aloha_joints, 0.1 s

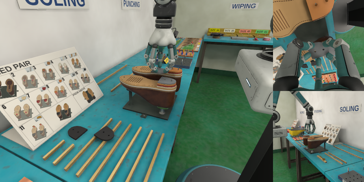R joints -1 6 132 1 42 -108, 439 7 1006, 0 1 -100, -32 95 0, 47, tips 0 -31 145, 32 -11 146, 19 26 146, -18 26 146, -31 -11 146. Torso joints 719. Base. Camera 293 574 1209, 36 -80 -48, -92 -40 -1
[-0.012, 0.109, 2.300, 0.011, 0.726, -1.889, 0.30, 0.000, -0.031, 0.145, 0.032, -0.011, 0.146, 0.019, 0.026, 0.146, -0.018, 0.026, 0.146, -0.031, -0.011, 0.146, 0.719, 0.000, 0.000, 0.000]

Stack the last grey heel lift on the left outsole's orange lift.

[0.130, 0.077, 2.346, -0.002, 0.718, -2.030, 0.21, 0.000, -0.030, 0.145, 0.027, -0.009, 0.144, 0.017, 0.023, 0.144, -0.016, 0.023, 0.144, -0.025, -0.008, 0.144, 0.719, 0.000, 0.000, 0.000]
